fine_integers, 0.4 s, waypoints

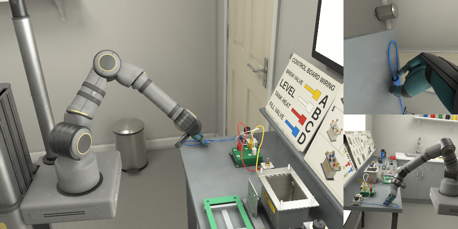R 494 214 12, 56 11 -82, -20 98 0, 15, tips 13 20 104, 13 59 105, 6 36 62. Base. Camera 355 -951 718, 2 90 -45, 100 -5 -6
49398,21386,1167,-2510,25204,748,1517,1255,1990,10449,1277,5913,10516,560,3620,6178,0,0,0

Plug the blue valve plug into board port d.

49453,21387,1071,-2501,25208,732,478,1218,2776,10455,1260,5217,10531,558,3627,6197,-2,-5,0
